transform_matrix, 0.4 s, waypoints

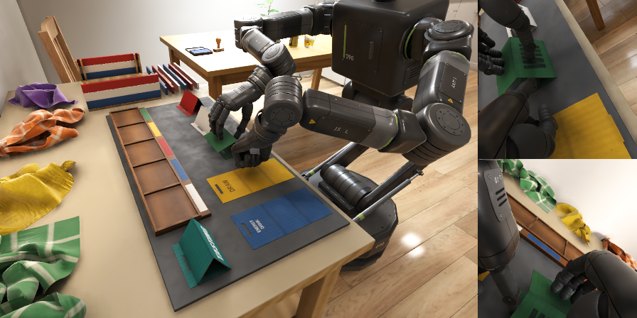R 622 88 793, 26 2 -97, 96 6 26, 35, tips 15 22 125, 20 73 125, 4 71 125, -12 72 122, -28 74 109. L 602 217 746, -4 21 -98, -21 96 21, 0, tips 26 -83 87, 27 -148 91, 5 -40 64, -10 -38 58, -21 -38 54. Base. Camera 880 662 1162, -37 -73 -58, -90 44 2
right matrix: -0.066 0.964 0.259 0.622 0.998 0.064 0.019 0.088 0.002 0.260 -0.966 0.793; gripper: 0.035; thumb: 0.015 0.022 0.125; index: 0.020 0.073 0.125; middle: 0.004 0.071 0.125; ring: -0.012 0.072 0.122; little: -0.028 0.074 0.109
left matrix: -0.978 -0.206 -0.042 0.602 -0.210 0.956 0.206 0.217 -0.003 0.210 -0.978 0.746; gripper: 0.000; thumb: 0.026 -0.083 0.087; index: 0.027 -0.148 0.091; middle: 0.005 -0.040 0.064; ring: -0.010 -0.038 0.058; little: -0.021 -0.038 0.054
base: 0.000 0.000 0.000

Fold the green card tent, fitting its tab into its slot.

right matrix: -0.067 0.998 0.019 0.615 0.998 0.067 -0.002 0.087 -0.003 0.019 -1.000 0.787; gripper: 0.034; thumb: 0.015 0.022 0.124; index: 0.021 0.071 0.125; little: -0.027 0.075 0.109
left matrix: -0.975 -0.214 -0.053 0.601 -0.220 0.943 0.249 0.220 -0.003 0.254 -0.967 0.738; thumb: 0.027 -0.083 0.087; index: 0.027 -0.135 0.105; ring: -0.010 -0.037 0.059
